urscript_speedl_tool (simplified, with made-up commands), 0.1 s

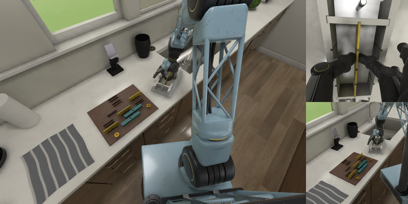R 109 699 684, -8 100 4, -89 -9 44, 0, tips 0 -12 174, 30 94 176, 0 8 177, -30 94 176. Camera 1677, 0 83 55, 100 0 0

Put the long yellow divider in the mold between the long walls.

speedl(in_tool([0.000, 0.001, -0.007, 0.00, 0.00, 0.00]), a=5)
rq_move(255)
set_thumb([0.000, -0.050, 0.020])
set_index([0.000, 0.000, 0.000])
set_middle([0.000, 0.082, 0.036])
set_ring([0.000, 0.000, 0.000])
